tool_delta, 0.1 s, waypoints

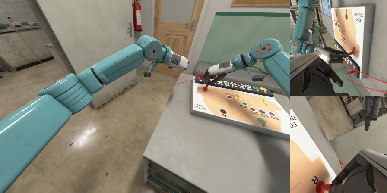R 350 307 442, 11 95 29, -94 0 35, 0, tips 15 37 125, 16 54 126, 7 44 70. L 164 225 456, 29 56 78, -94 0 35, 8, tips 15 -30 124, 15 -63 126, 6 -43 74. Base. Head 0 43. Camera 388, 0 68 73, 100 0 0

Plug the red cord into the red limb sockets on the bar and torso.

R502498510500500500500t501513496i502486496m500500498 L500500500500500500501t500500500i500500500m500500500 B500500500 E501500
